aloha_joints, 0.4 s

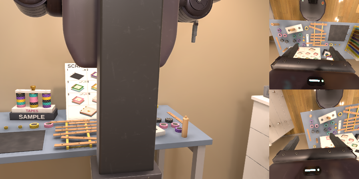R joints -7 133 18 120 -71 40 136, 391 -330 432, 0 0 -100, 0 100 0, 110. L joints 164 14 -134 122 -36 51 -165, 371 60 445, 0 0 -100, 0 100 0, 110. Torso joints 831. Base. Camera -694 112 472, 95 -21 -23, -21 -98 4
[2.863, 0.247, -2.339, 2.123, -0.620, 0.897, -2.886, 1.00, -0.116, 2.323, 0.306, 2.094, -1.244, 0.697, 2.379, 1.00, 0.831, 0.000, 0.000, 0.000]

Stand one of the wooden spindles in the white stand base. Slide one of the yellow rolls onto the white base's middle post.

[2.856, 0.236, -2.336, 2.112, -0.619, 0.901, -2.885, 1.00, -0.120, 2.322, 0.299, 2.084, -1.242, 0.696, 2.369, 1.00, 0.831, 0.013, -0.045, 0.043]
